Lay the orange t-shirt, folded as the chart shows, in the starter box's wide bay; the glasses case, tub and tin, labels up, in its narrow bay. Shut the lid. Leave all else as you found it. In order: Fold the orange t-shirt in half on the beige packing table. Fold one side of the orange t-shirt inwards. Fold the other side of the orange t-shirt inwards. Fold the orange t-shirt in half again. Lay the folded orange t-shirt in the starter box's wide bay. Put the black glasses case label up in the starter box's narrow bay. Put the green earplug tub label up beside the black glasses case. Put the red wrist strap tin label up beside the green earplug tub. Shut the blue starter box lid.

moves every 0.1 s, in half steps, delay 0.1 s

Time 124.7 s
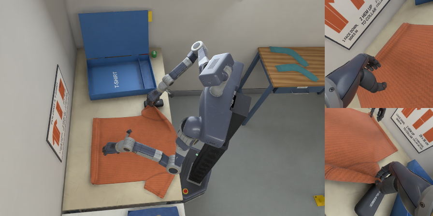C558 R519902507500600500415500448000t517546621i522562625m504560625r488557622l473559609e592813566 L454899409500600500597500477052t515486625i521420626m504419625r488419622l472417609e551868378

R483500476502490500500 L516500454500492500500 B503502475
R485500474500490500500 L516500454500490500500 B503502475
R487498474500490500500 L518498452500490500500 B503502475
R485498474500490500500 L520500452500490500500 B503502476
R485498474500490502500 L520500452500490500500 B503502476
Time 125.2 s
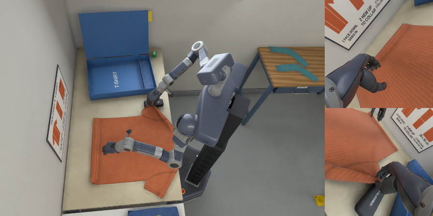C558 R519902507500600500415500448000t517546621i522562625m504560625r488557622l473559609e592812565 L454899410500600500597500476052t515486625i521420626m504419625r488419622l472417609e552870388

R485500474500490502500 L518500454498490500500 B503502475
R485500474500492500500 L518498454498490500500 B502502475
R485498474500492500500 L518498454500490498500 B502502476
R487498474500490500500e458488495 L518500454500492498500 B503503476
R487498476500490500500e458486495 L518500454500492500500 B503503476
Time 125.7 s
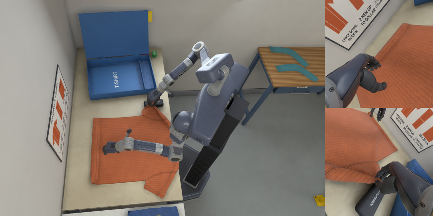C558 R519902507500600500414500448000t517546621i522562625m504560625r488557622l473559609e593812564 L454899410500600500597500476052t515486625i521420626m504419625r488419622l472417609e553870398

R485500476500492500500e463494493 L516500456500490500500 B503502477
R485498476500492500500 L516498456500490500500 B503501478
R487498478500490500500 L518498458500492500500 B503502478
R489498478500490502500 L517500460500492500500 B502502478
R489498476500492502500 L515500460500492500500 B502502479
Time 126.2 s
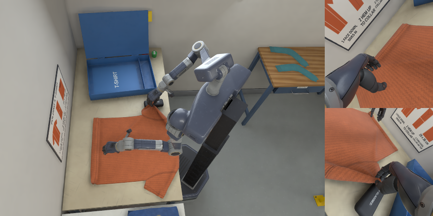C558 R519902508500600500415500448000t517546621i522562625m504560625r488557622l473559609e592809563 L454899410500600500597500476052t515486625i521420626m504419625r488419622l472417609e552870407

R489498476500494500500 L515498462500492500500 B502502480
R488500480500494500500 L515498464500492500500 B502502481
R488500480500492500500 L513500465500492500500 B502501482
R490498481500492500500 L512500467500494500500 B502501482
R492498483500494500500 L512500467498494500500 B502502483
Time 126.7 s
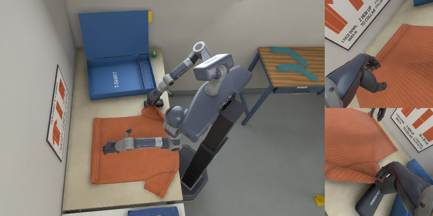C558 R519902508500600500414500448000t517546621i522562625m504560625r488557622l473559609e593809561 L454899411500600501597500476052t515486625i521420626m504419625r488419622l472417609e552870415

R492500485500494500500 L512498469498494500500 B502502485
R492500483500494500500 L510498471500494500500 B502501486
R492498485 L510500473500494500500 B502501487
R494498487500496500500 L511500477500496500500 B501501488
R496500487500494500500 L509498479500496500500 B501501489
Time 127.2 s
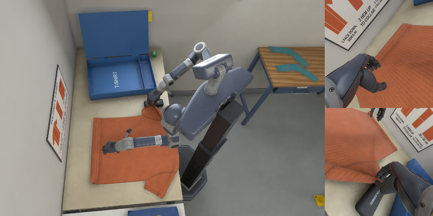C558 R519902508500600500414500449000t517546621i522562625m504560625r488557622l473559609e594809560 L454899411500600500597500476052t515486625i521420626m504419625r488419622l472417609e550869420

R496498487 L509498481500496500500 B501501490
R495498491502498502500 L508500483500496500500 B501501491
R497500492500496500500 L506500487 B501500492
R499500492 L506498489500498500500 B501500494
R499498496 L505498491500498500500 B500501495
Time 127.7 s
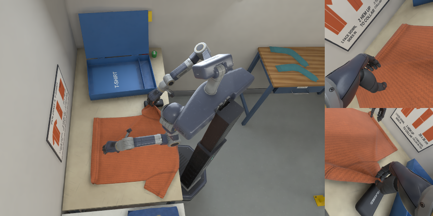C558 R520902508500600500414500449000t517546621i522562625m504560625r488557622l473559609e595809559 L454899411500600500597500475052t515486625i521420626m504419625r488419622l472417609e550869423

R499498496 L503500492 B500501496
L503500492
hold
hold
hold
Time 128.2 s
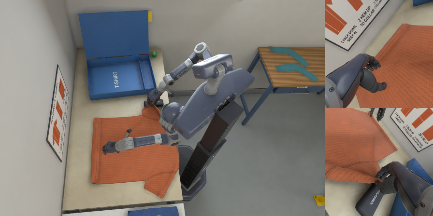C558 R519902508500600500414500449000t517546621i522562625m504560625r488557622l473559609e595809559 L454899411500600500597500475052t515486625i521420626m504419625r488419622l472417609e549869423

hold
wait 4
L491500505500496500500
L480500512500494500500
L467504520500490498500
L458508525500486498500
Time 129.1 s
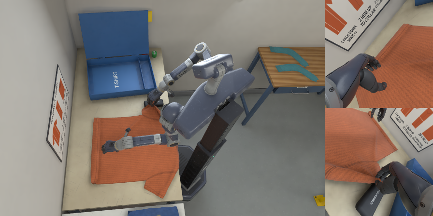C558 R519902508500600500414500449000t517546621i522562625m504560625r488557622l473559609e595809559 L452899412500600500597500478052t515486625i521420626m504419625r488419622l472417609e548869422

L454516526500484498500
L456522525500482498500
L463524519500482498500
L468526516500482498500
L476532511500484500500
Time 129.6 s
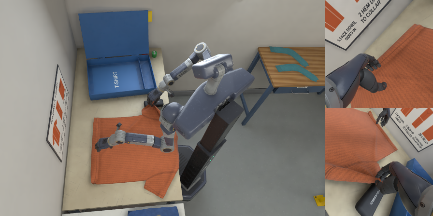C558 R519902508500600500414500449000t517546621i522562625m504560625r488557622l473559609e595809559 L440904419503600500600497493052t515486625i521420626m504419625r488419622l472417609e540870412

L483536508500488502500
L489532505
L494524501500496500500
L500518500
L502512500
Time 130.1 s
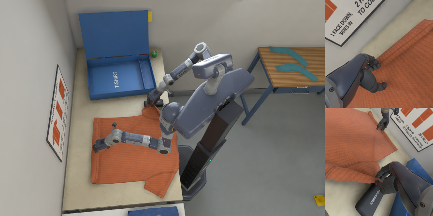C558 R519902508500600500414500449000t517546621i522562625m504560625r488557622l473559609e595809559 L435913421504600500600496502052t515486625i521420626m504419625r488419622l472417609e536870410

L502506500
L500504500
hold
hold
Li501499500
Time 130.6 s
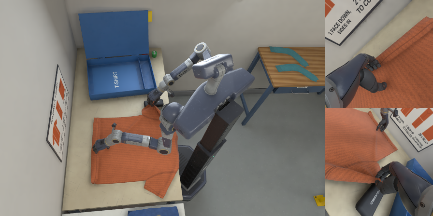C558 R519902508500600500414500449000t517546621i522562625m504560625r488557622l473559609e595809559 L435915421503600500600497503052t515486625i521420626m504420625r488419622l472417609e536870410

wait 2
L498500498m499500501
L492500497
L486502496
L480502497i500498500m500499500
L478500497m500498500
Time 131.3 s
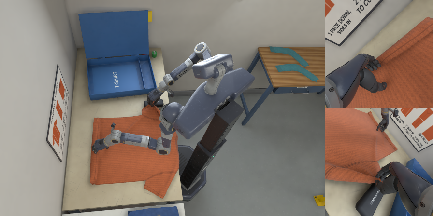C558 R519902508500600500414500449000t517546621i522562625m504560625r488557622l473559609e595809559 L433915421503600500600497503051t515486625i521421625m504421626r488419622l472417609e534870408

L476500497m500497500
L476500495
L476500495m500497501
L476500495
L480500497i499498500m500497501
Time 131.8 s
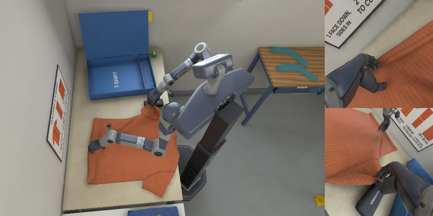C558 R519902508500600500414500449000t517546621i522562625m504560625r488557622l473559609e595809559 L427915420504600500600496503051t515487625i521420625m504421625r488419622l472417609e528869405

hold
L496500497m500496500
hold
hold
hold
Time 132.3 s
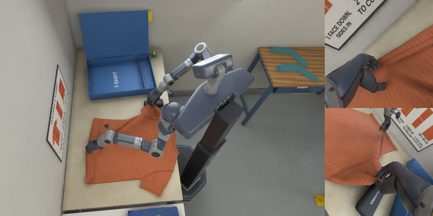C558 R519902508500600500414500449000t517546621i522562625m504560625r488557622l473559609e595809559 L424914419503600500600497503052t515487625i520420625m504419625r488419622l472417609e524868403

Li501499500
hold
hold
Lm499498501
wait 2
L504502501
L508502501i500499500m500499501
L512502500
L518502500
L524502501
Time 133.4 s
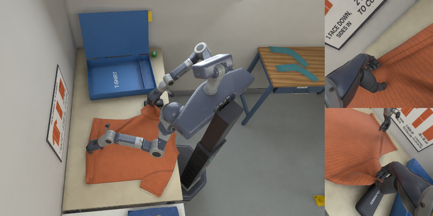C558 R519902508500600500414500449000t517546621i522562625m504560625r488557622l473559609e595809559 L425914420503600500600497503053t515487625i521419625m504418626r488419622l472417609e526869404

L530502502
L532502502m500500499
L530502502i500501500
L528502502m500501500
L524500501
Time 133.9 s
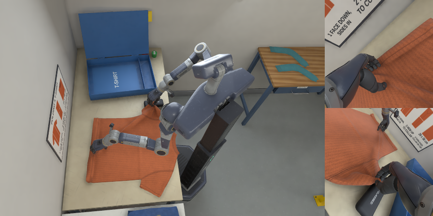C558 R519902508500600500414500449000t517546621i522562625m504560625r488557622l473559609e595809559 L432915420503600500600497503053t515487625i521419625m504418625r488419622l472417609e533870407

L520500503500500500500m500501500
L512492502499500506500i500501500m500501500
L504482499498500514500m500501500
L496472497499500522500
L490468497499500526500
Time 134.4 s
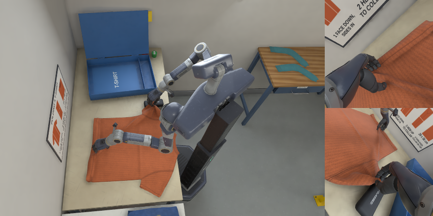C558 R519902508500600500414500449000t517546621i522562625m504560625r488557622l473559609e595809559 L434912421496600499600504503052t515487625i521420625m504420625r488419622l472417609e539870411

L486474498496500530500
L484484498496500530500
L492492499497500520500
hold
hold
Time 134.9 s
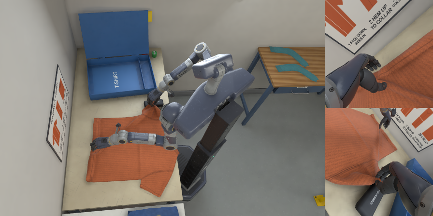C558 R519902508500600500414500449000t517546621i522562625m504560625r488557622l473559609e595809559 L430907420474597497597526502052t515487625i521420625m504420625r488419622l472417609e546870417

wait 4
L504498501
hold
hold
hold
L497500510
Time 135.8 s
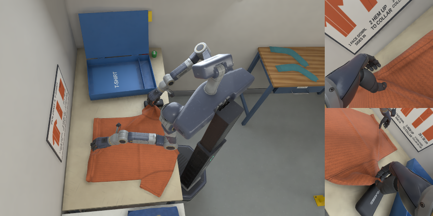C558 R519902508500600500414500449000t517546621i522562625m504560625r488557622l473559609e595809559 L430907420474597497597526502052t515487625i521420625m504420625r488419622l472417609e547870417

L493500519
L488502531
L485502536
L485508536
L486512532
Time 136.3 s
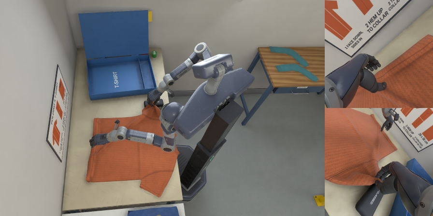C558 R519902508500600500414500449000t517546621i522562625m504560625r488557622l473559609e595809559 L427908428474597497597526502052t515487625i521420625m504420625r488419622l472417609e543870414

L491516525
L494516515
L497514506
L500510502
L498506500
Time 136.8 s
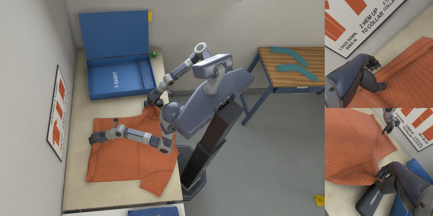C558 R519902508500600500414500449000t517546621i522562625m504560625r488557622l473559609e595809559 L425912433474597497597526502052t515487625i521420625m504420625r488419622l472417609e538870411

L498502498
L500500498
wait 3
L496498497
L490498497
L486498498
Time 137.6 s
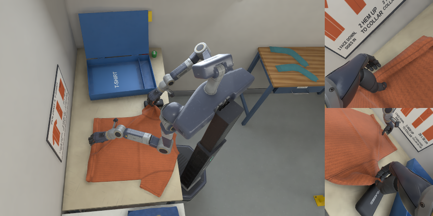C558 R519902508500600500414500449000t517546621i522562625m504560625r488557622l473559609e595809559 L424913433474597497597526502052t515487625i521420625m504420625r488419622l472417609e537870410

L484500498
L482500498
L482498498
L482498498
L480498495
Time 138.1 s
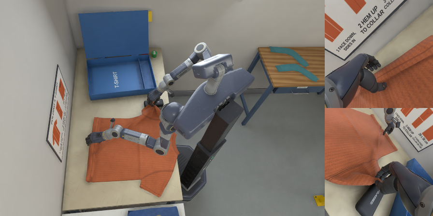C558 R519902508500600500414500449000t517546621i522562625m504560625r488557622l473559609e595809559 L419913432474597497597526502052t515487625i521420625m504420625r488419622l472417609e532870408

L482498496
L484498496
Lt500499499
L498498500
hold
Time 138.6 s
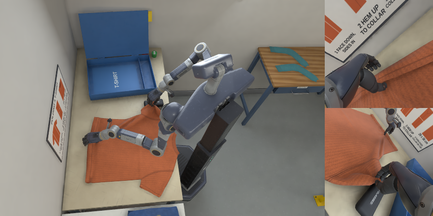C558 R519902508500600500414500449000t517546621i522562625m504560625r488557622l473559609e595809559 L414913431474597497597526502053t515488624i521420625m504420625r488419622l472417609e527869406

Lt499499500
hold
hold
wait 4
L508500499
L514500500
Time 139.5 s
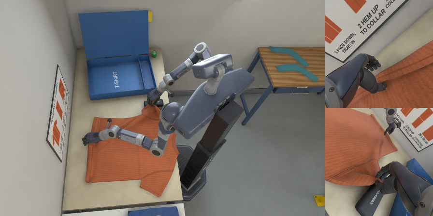C558 R519902508500600500414500449000t517546621i522562625m504560625r488557622l473559609e595809559 L414913432474597497597526502052t515486624i521420625m504420625r488419622l472417609e527869406

L520498501
L524498501
L528498502
L528498502
L526498501
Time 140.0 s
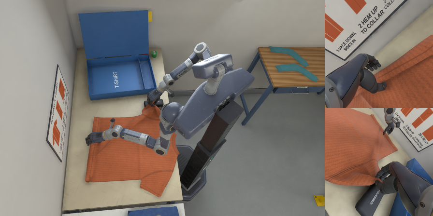C558 R519902508500600500414500449000t517546621i522562625m504560625r488557622l473559609e595809559 L420913432474597497597526502052t515486624i521420625m504420625r488419622l472417609e533870408

L522498501
L514496500
L506494501
L502494500
hold
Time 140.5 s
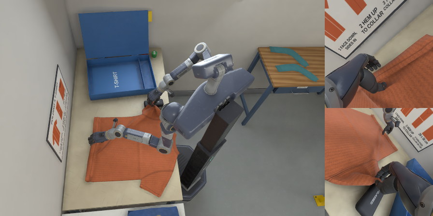C558 R519902508500600500414500449000t517546621i522562625m504560625r488557622l473559609e595809559 L424912433474597497597526502052t515486624i521420625m504420625r488419622l472417609e537870411

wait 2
L498498498
L492498497
L486498498
L484498498
L482500496
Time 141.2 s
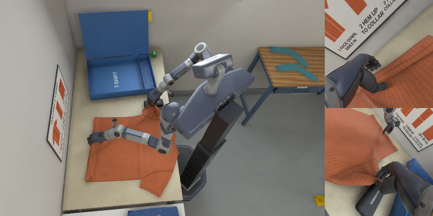C558 R519902508500600500414500449000t517546621i522562625m504560625r488557622l473559609e595809559 L422912432474597497597526502052t515486624i521420625m504420625r488419622l472417609e535870410

L482498496
L482498498
L482498498
L482498498
L486498496e477496487
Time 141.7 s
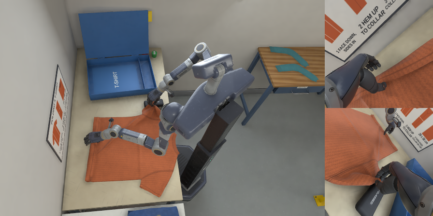C558 R519902508500600500414500449000t517546621i522562625m504560625r488557622l473559609e595809559 L416912432474597497597526502052t515486624i521420625m504420625r488419622l472417609e529870407

L492498497
hold
hold
hold
hold
L496498499
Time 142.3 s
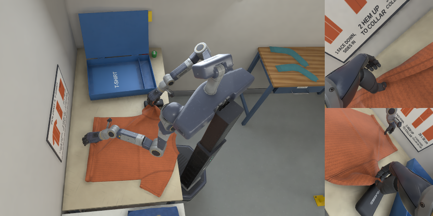C558 R519902508500600500414500449000t517546621i522562625m504560625r488557622l473559609e595809559 L414912431474597497597526502052t515486624i521420625m504420625r488419622l472417609e527869405

L488498498
L482498496
L478500495
L476498497
L476498497
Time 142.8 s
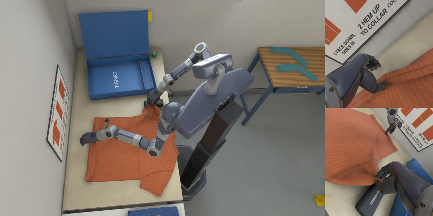C558 R519902508500600500414500449000t517546621i522562625m504560625r488557622l473559609e595809559 L409912431474597497597526502052t515486624i521420625m504420625r488419622l472417609e522868404

L474498497
L474498497
L476498497
L476498497
L476496495
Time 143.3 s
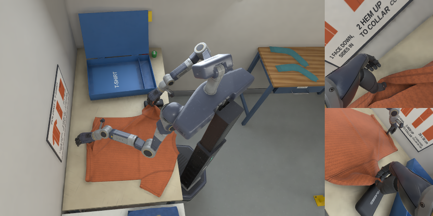C558 R519902508500600500414500449000t517546621i522562625m504560625r488557622l473559609e595809559 L402913430474597497597526502052t515486624i521420625m504420625r488419622l472417609e515866402

L478496495
L484496498
L488498498
hold
hold
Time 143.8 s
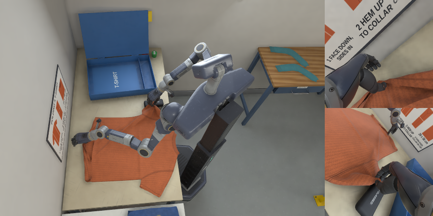C558 R519902508500600500414500449000t517546621i522562625m504560625r488557622l473559609e595809559 L397912429474597497597526502052t514486624i521420625m504420625r488419622l472417609e509863402

Lt501501501
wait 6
Lt500499499
hold
hold
hold
L499498506
L498498514
L497498522
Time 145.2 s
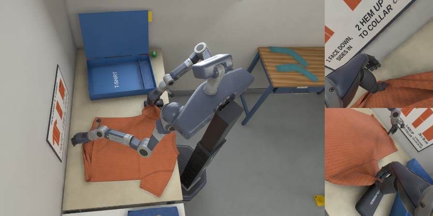C558 R519902508500600500414500449000t517546621i522562625m504560625r488557622l473559609e595809559 L397912430474597497597526502052t515487624i521420625m504420625r488419622l472417609e508863402

L496498530
L495498536
L495498538
L495498538
L497496538
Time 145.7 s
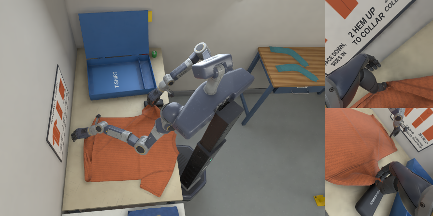C558 R519902508500600500414500449000t517546621i522562625m504560625r488557622l473559609e595809559 L395912439474597497597526502052t515487624i521420625m504420625r488419622l472417609e504862405

L499498538e478488511
L497496538
L499498538
L499498538
L499498538
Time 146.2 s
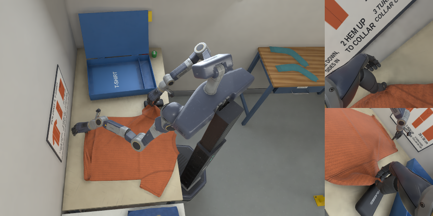C558 R519902508500600500414500449000t517546621i522562625m504560625r488557622l473559609e595809559 L393912450474597497597526502052t515486624i521420625m504420625r488419622l472417609e499859409

L497496538
L497496538
L499498538
L499498538
L499498538
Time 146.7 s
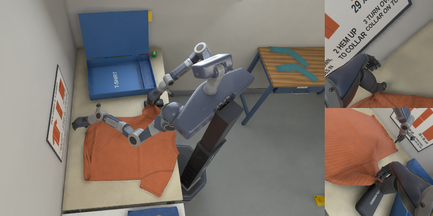C558 R519902508500600500414500449000t517546621i522562625m504560625r488557622l473559609e595809559 L392912461474597497597526502052t515486624i521420625m504420625r488419622l472417609e494856415

L499496538
L499498538
L499496538
L501496538
L501496536
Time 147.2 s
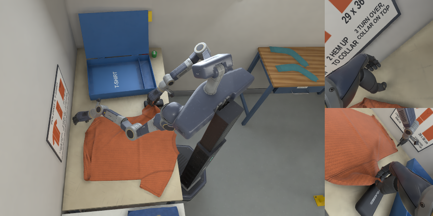C558 R519902508500600500414500449000t517546621i522562625m504560625r488557622l473559609e595809559 L391912471474597497597526502052t515486624i521420625m504420625r488419622l472417609e490852423

L502498533
L503498525
L504498517
hold
hold
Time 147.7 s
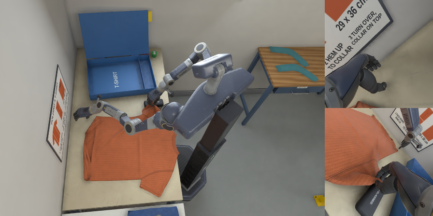C558 R519902508500600500414500449000t517546621i522562625m504560625r488557622l473559609e595809559 L391912478474597497597526502052t515486624i521420625m504420625r488419622l472417609e487849429

hold
L502498498
L504496499
L508486499500502498500
L515476496501506496500
L525464493499512496500
